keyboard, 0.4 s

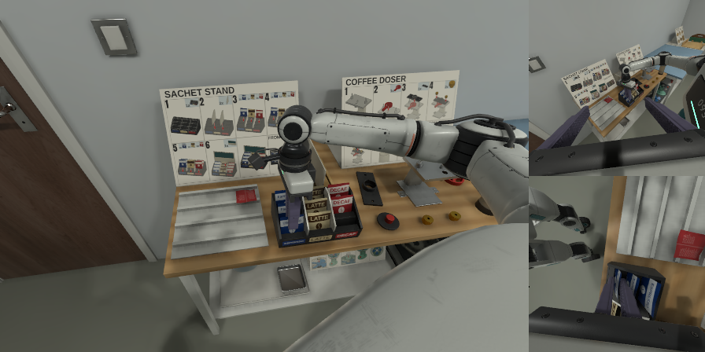R 70 502 353, 4 98 -17, -15 18 97, 14. L -211 108 94, 47 53 70, 85 -7 -52, 128. Base. Camera 571, 0 70 72, 100 0 0

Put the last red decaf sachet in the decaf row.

R> a2 r33 w6 q1
